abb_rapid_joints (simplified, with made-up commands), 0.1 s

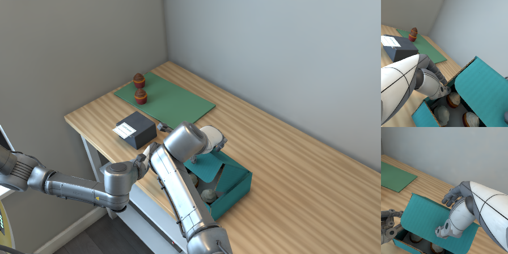R joints 53 31 -67 105 23 -67 81, 653 38 221, 5 27 -96, 98 17 10, 64, tips 12 10 134, 25 90 135, 7 90 135, -11 91 131. L joints 9 18 -47 96 -50 -68 159, 619 130 137, 84 -35 -41, -38 -93 3, 0, tips 17 -42 135, 17 -62 136, 7 -48 72, -11 -46 63. Torso joints 900. Base. Camera 244 -537 966, 40 62 -67, 82 -57 -3
T_ROB_R: MoveAbsJ [52.9,30.6,-66.8,105.4,22.7,-66.6,80.6], v10, fine, tool0;
T_ROB_R: g_MoveTo 63.6;
T_ROB_R: Set_thumb [12.0,10.4,133.8];
T_ROB_R: Set_index [24.8,90.0,135.5];
T_ROB_R: Set_middle [6.9,90.5,135.4];
T_ROB_R: Set_ring [-11.5,91.0,131.4];
T_ROB_L: MoveAbsJ [9.2,18.0,-47.2,96.5,-49.9,-67.7,158.7], v10, fine, tool0;
T_ROB_L: g_MoveTo 0.0;
T_ROB_L: Set_thumb [17.0,-41.5,134.6];
T_ROB_L: Set_index [17.1,-61.8,135.7];
T_ROB_L: Set_middle [6.9,-47.5,71.5];
T_ROB_L: Set_ring [-11.1,-45.6,62.8];
Set_torso [900.3];
Set_base [0.0,0.0,0.0];

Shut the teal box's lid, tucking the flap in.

T_ROB_R: MoveAbsJ [52.9,29.4,-67.0,101.9,23.1,-64.9,80.0], v150, fine, tool0;
T_ROB_R: g_MoveTo 54.2;
T_ROB_R: Set_thumb [12.0,19.4,133.8];
T_ROB_R: Set_index [24.8,86.0,135.5];
T_ROB_R: Set_middle [6.9,88.5,135.4];
T_ROB_R: Set_ring [-11.5,85.0,131.4];
T_ROB_L: MoveAbsJ [9.2,18.1,-47.2,96.8,-49.5,-67.6,158.4], v20, fine, tool0;
T_ROB_L: Set_thumb [15.9,-47.2,132.9];
T_ROB_L: Set_index [18.2,-53.5,133.0];
T_ROB_L: Set_middle [6.8,-47.5,71.7];
T_ROB_L: Set_ring [-11.1,-45.6,62.9];
Set_base [-0.1,-0.1,0.0];
